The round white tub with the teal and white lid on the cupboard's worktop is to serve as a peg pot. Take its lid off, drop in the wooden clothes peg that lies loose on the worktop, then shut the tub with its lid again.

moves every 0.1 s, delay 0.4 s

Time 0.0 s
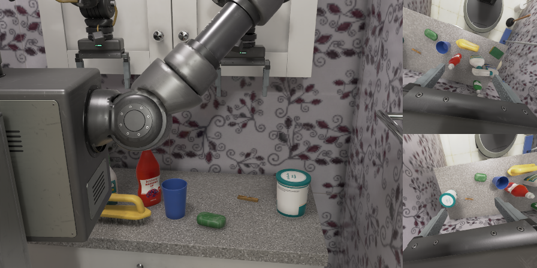C521 R529571509500600500400500504110e540494447 L437567515500600500400500504110e379491482

hold
R502504500501496500500
R505510500504489501500
R510518499507479501500 L500500500
R515526498510470501500
R518530499512465500500
R519532499513463499500
R518532499513463497500
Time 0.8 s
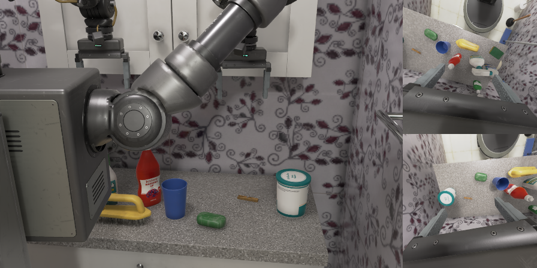C521 R530575509499600504400499491110e543497444 L437567516500600500400500504110e379491482

R518533499514463495500
R518532499514464494500
R518532499515465493500
R517529499514468492500
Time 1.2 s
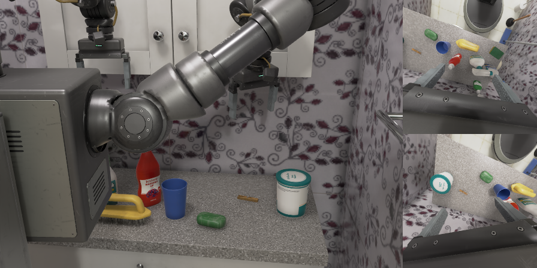C521 R538587508494598519416506445110e555510435 L437567515500600500400500504110e379491482

R515526499513472492500e518554479
R513522500511475492500e514551482
R511521501511477491500e507532483
R511521501511477490500e502510481
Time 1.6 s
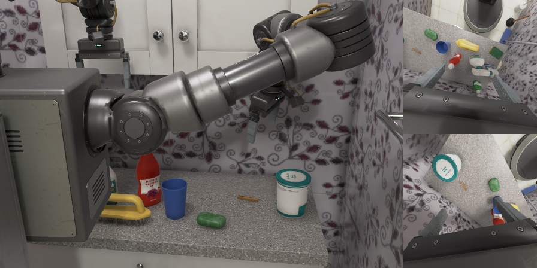C521 R545599508490593534450525417110e565528424 L437567515500600500400500504110e379491482

R512521500511477490500
R514524499512476489500 L503503500500495497500
R516528498515473486500 L510509500499489493500e491506511
R518531499517470484500 L519518501497481488500e485515523
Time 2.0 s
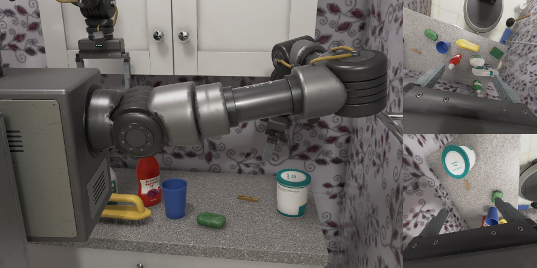C521 R549607508488589543479540411110e569542419 L437567515500600500400500504110e379491482

R519531500518470482500 L527524503495474485500
R519531501518471481500 L532528504492469482500
R518531502519472479500 L533529505490468481500
R517530502519473478500 L533529505488469481500
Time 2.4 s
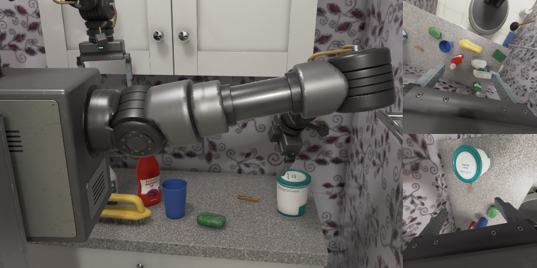C521 R555618508484582556522558422110e568539411 L440570515508600499401507491110e376493486

R516530501519474477500 L534527504487469481500
R516529501519475477500 L534527504484470481500
R516529502520476476500 L534527505482471482500
R516528504520477475500 L533527506480473482500
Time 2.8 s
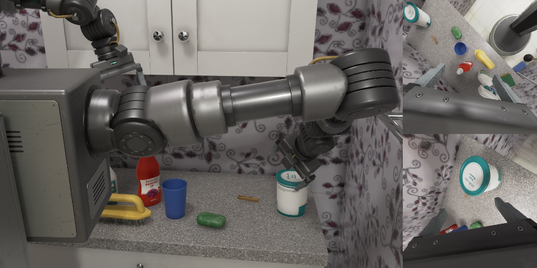C521 R562629509482572566559562449110e568541410 L452579517529596496414524455110e371504498

R515528504520478474500 L533526506479473482500
R514526504520481473500 L531525505478475483500
R512525504520483474500 L530524505477478484500
R509520503516486479500 L524519504481483487500
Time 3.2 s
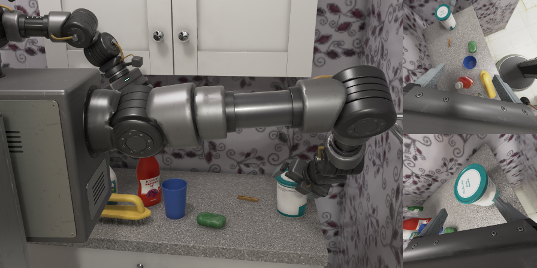C521 R569642510478559578590543493110e570553415 L466591519556582492450526417110e366529513

R507514502511491485500 L516513503486488491500
R504507501506495491500 L509506501493494494500
L503502500497497497500
R500499500501500499500 L500500500
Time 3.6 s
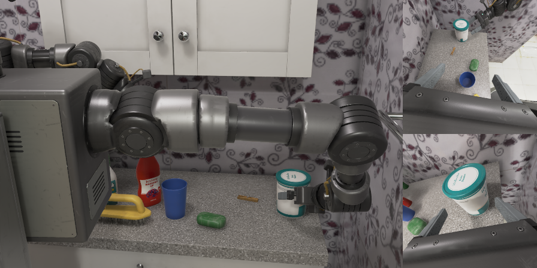C521 R574651511476546585597509523110e570567419 L478601521574566489481506402110e364552517

hold
hold
R498500507
R495501514
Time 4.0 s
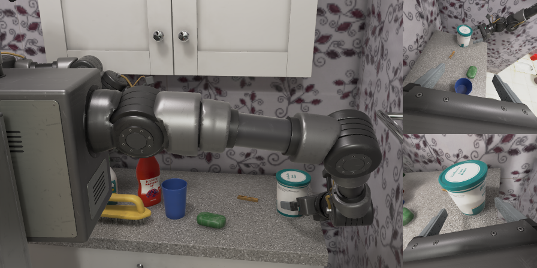C521 R575653511475543587596500527110e570571420 L480602521578562490487500401110e364557518

R493501521
R492502524500500500497
R493502524
R493503521500500500497
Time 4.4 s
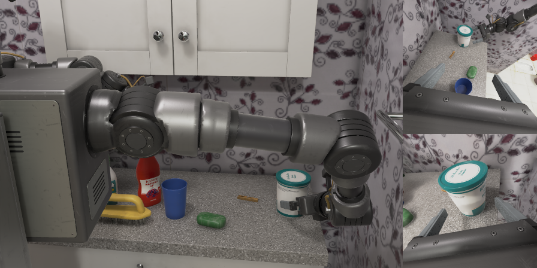C521 R574653513476543587596500527110e570571421 L480602521578562490487500401110e364557518

R496501516500500500497
R497501511500500500497
R498500505500500500497
R499500502500500500497
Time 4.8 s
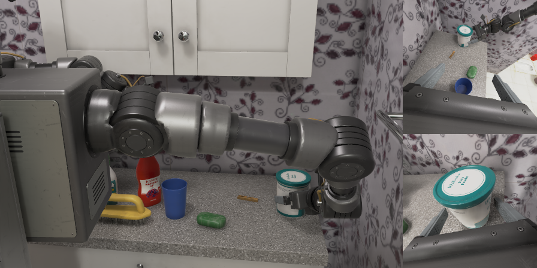C521 R572654522476543587596500527106e569575424 L480602521578562490487500401110e364557518

R500499500500500500497
R500499500500500500497
R500499500500500500497
R499500500500500500497
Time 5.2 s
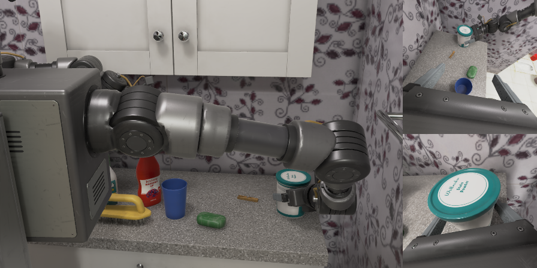C521 R571655526476543587596500527100e568577426 L480602521578562490487500401110e364557518

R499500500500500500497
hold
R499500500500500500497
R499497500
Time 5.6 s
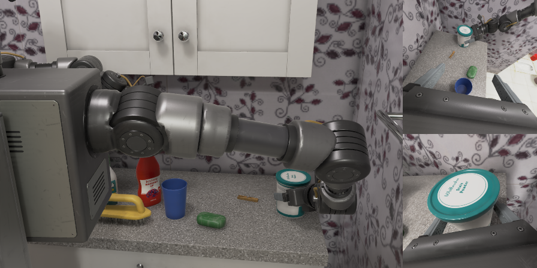C521 R571655526476543587596500527095e568577426 L480602521578562490487500401110e364557518

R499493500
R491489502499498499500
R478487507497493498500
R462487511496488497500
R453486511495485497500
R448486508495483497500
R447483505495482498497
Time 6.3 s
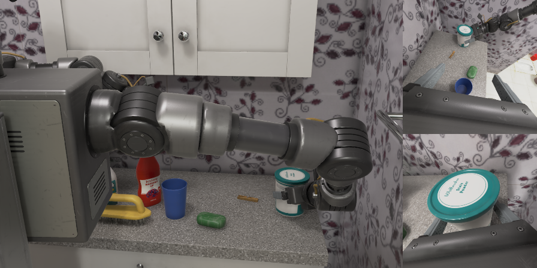C521 R567652527473545585595500530095e569574425 L481602521578562490487500401110e364557518

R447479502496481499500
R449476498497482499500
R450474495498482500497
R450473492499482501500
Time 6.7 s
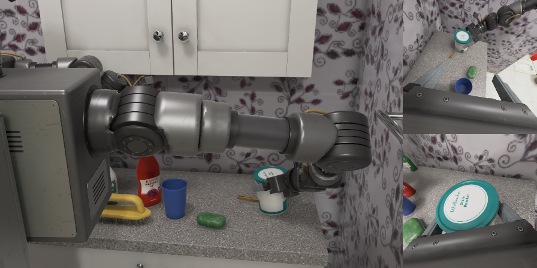C521 R551648530460551576588498547100e569572427 L480602521578562490487500401110e364557518

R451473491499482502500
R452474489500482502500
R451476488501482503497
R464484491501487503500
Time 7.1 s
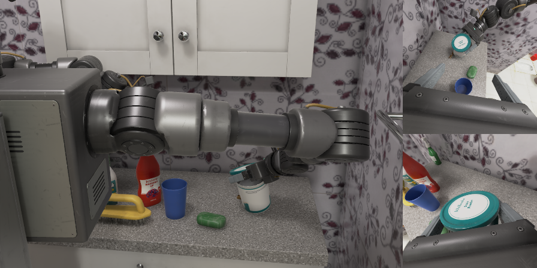C521 R529637529442553561572500569103e569570429 L480602521578562490487500401110e364557518

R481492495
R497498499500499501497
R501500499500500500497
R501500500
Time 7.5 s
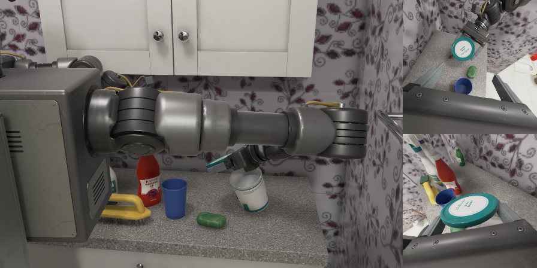C521 R513629526429551548557501582098e569569431 L480602521578562490487500401110e364557518

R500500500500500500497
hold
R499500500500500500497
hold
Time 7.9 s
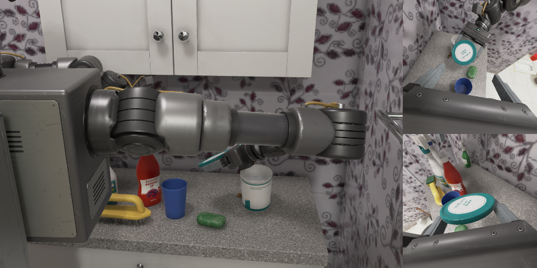C521 R511628525427551546554501584092e569570432 L480602521578562490487500401110e364557518

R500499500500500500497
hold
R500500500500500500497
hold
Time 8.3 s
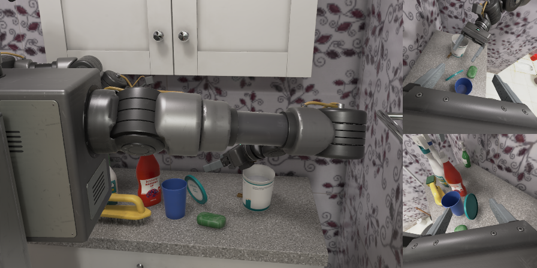C521 R510628525427551546554501584086e569570432 L480602521578562490487500401110e364557518

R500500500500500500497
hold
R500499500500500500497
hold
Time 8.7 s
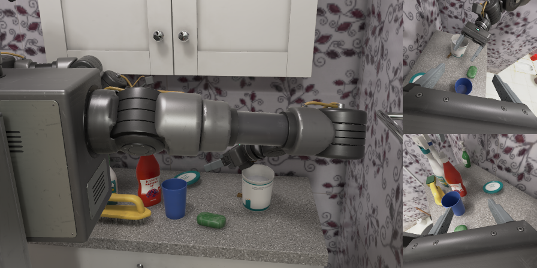C521 R510628525427551546554501584080e569570432 L480602521578562490487500401110e364557518

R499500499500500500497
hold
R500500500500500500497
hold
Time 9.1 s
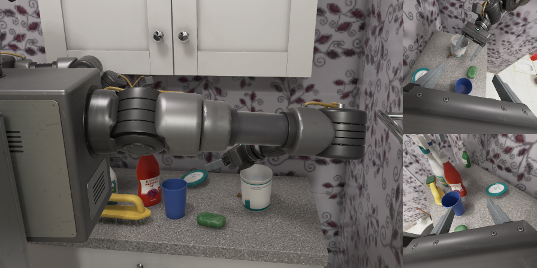C521 R510628525427551546554501584074e569570432 L480602521578562490487500401110e364557518

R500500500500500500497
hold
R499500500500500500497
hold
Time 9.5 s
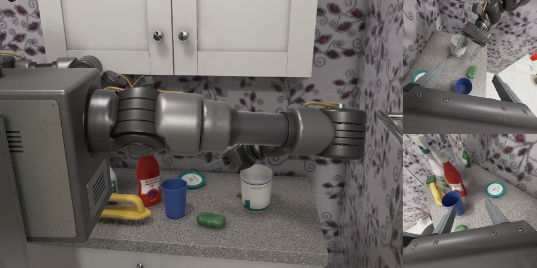C521 R510628525427550546554501584068e569570432 L480602521578562490487500401110e364557518

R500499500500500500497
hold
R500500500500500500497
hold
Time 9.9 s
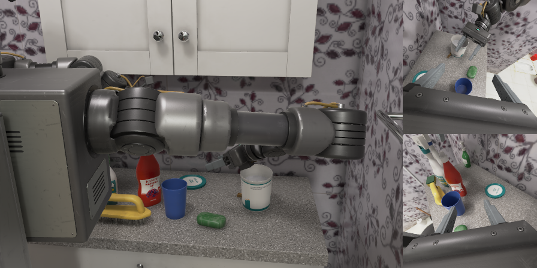C521 R510628525427550546554501584062e569570432 L480602521578562490487500401110e364557518

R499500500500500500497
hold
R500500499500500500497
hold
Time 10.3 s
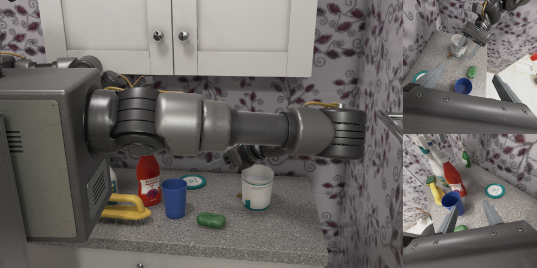C521 R510628525427550546554501584056e569570432 L480602521578562490487500401110e364557518

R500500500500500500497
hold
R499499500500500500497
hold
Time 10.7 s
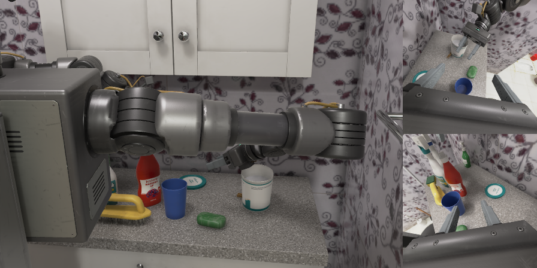C521 R510628525427550546554502584050e569570432 L480602521578562490487500401110e364557518

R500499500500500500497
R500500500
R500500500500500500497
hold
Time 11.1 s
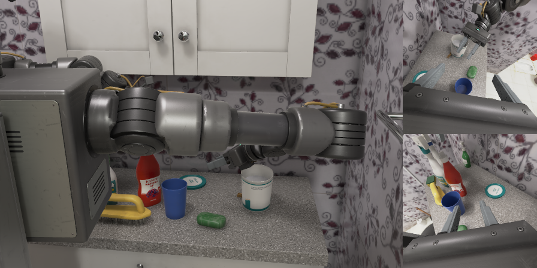C521 R510628525427550546554502584044e569570432 L480602521578562490487500401110e364557518

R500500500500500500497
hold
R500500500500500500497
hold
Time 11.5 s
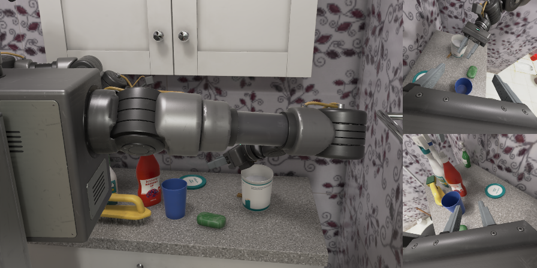C521 R510628525427550546554502584038e569570432 L480602521578562490487500401110e364557518

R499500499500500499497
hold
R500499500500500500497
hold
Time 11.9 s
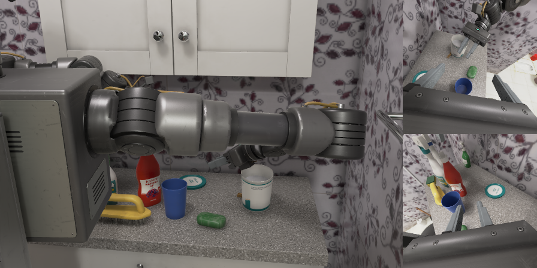C521 R511628525427550546554502584032e569570432 L480602521578562490487500401110e364557518

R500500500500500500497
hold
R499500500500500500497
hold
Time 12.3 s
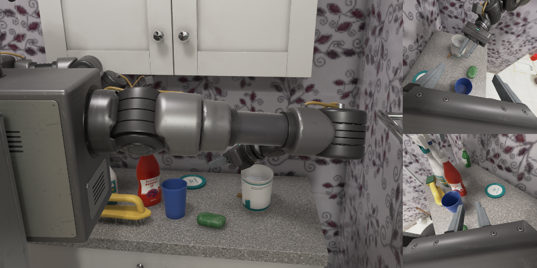C521 R510628525427551546554502584026e569570432 L480602521578562490487500401110e364557518

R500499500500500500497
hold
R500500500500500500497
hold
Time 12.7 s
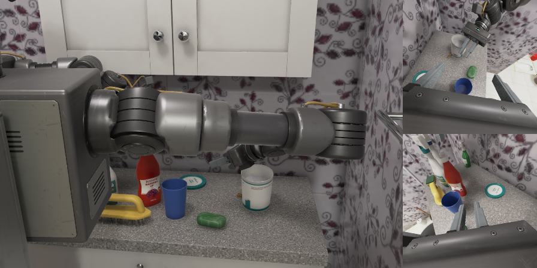C521 R510628525427551546554501584020e569570432 L480602521578562490487500401110e364557518

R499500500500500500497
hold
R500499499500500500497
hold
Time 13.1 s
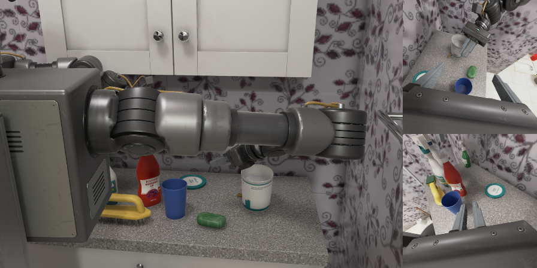C521 R510628525427551546554501584014e569570432 L480602521578562490487500401110e364557518

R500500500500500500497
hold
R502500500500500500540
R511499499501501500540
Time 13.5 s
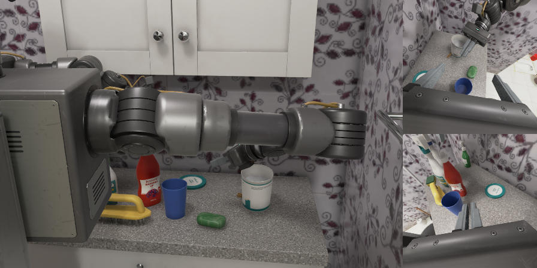C521 R510628525427551546554501584007e569570432 L480602521578562490487500401110e364557518

R522499498502501500540
R536500496503502500540
R545501495504503501540
R551504495504504501540
